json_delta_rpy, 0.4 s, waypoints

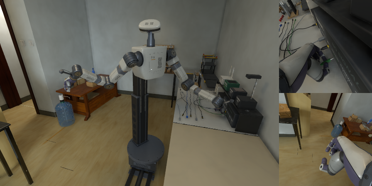R -191 -692 288, 5 -33 -94, -99 -13 0, 11, tips 17 28 106, 17 66 108, 7 43 74, -10 40 66, -21 39 59. L 574 450 23, 32 22 -92, 58 -82 0, 0, tips 18 -37 106, 19 -55 109, 7 -46 62, -10 -44 55, -23 -42 50. Base. Camera 1029 -828 719, -75 54 -39, 59 81 -1

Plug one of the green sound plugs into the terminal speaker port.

{"right": {"position": {"x": 0.1, "y": 0.1, "z": 0.0}, "rotation": {"roll": 0.0, "pitch": 0.1, "yaw": -0.2}, "thumb": {"thumb_x": 0.1, "thumb_y": -0.4, "thumb_z": 0.1}, "index": {"index_x": 0.3, "index_y": 0.5, "index_z": 0.2}, "middle": {"middle_x": 0.0, "middle_y": 0.1, "middle_z": -0.8}, "ring": {"ring_x": 0.0, "ring_y": 0.1, "ring_z": -0.5}, "little": {"little_x": 0.4, "little_y": 0.0, "little_z": -0.1}}, "left": {"position": {"x": 0.9, "y": 1.9, "z": 2.1}, "rotation": {"roll": -3.3, "pitch": 4.2, "yaw": -1.4}, "thumb": {"thumb_x": 2.5, "thumb_y": -16.5, "thumb_z": -10.9}, "index": {"index_x": 4.0, "index_y": 15.8, "index_z": -10.7}, "middle": {"middle_x": 0.0, "middle_y": 0.1, "middle_z": -0.4}, "ring": {"ring_x": 0.0, "ring_y": -0.1, "ring_z": 0.5}, "little": {"little_x": 0.3, "little_y": 0.0, "little_z": 0.2}}}
